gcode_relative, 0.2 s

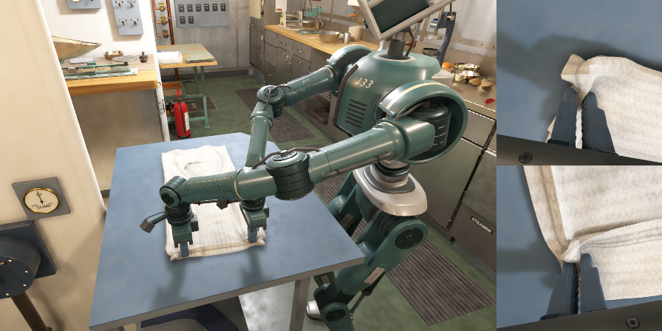R 409 148 837, 0 1 -100, 23 -97 -1, 5. L 604 189 837, 1 0 -100, 23 -97 1, 7. Base. Camera 457 805 1490, -5 -85 -52, -100 6 0

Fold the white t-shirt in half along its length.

T1 G91 G1 X0.3 Y0.5 Z4.2 A0.0 B0.0 C0.0 S6.5
T2 G91 G1 X0.7 Y0.5 Z4.2 A0.0 B0.0 C0.0 S6.9
